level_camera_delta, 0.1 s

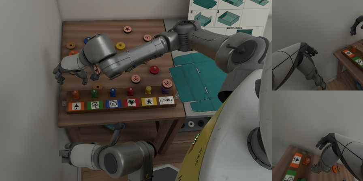R -184 802 507, -4 100 0, -99 -4 11, 69, tips 12 8 134, 26 93 135, 7 93 135, -11 43 71. L -105 791 242, -3 94 35, 100 2 4, 104, tips 9 10 133, 25 -112 135, 6 -113 135, -11 -113 131. Base. Camera 1718, 6 86 51, 100 -7 0

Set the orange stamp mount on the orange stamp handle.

R499447504500506499501t500499500i500500500m500500500r500500500 L500500500 B500500500
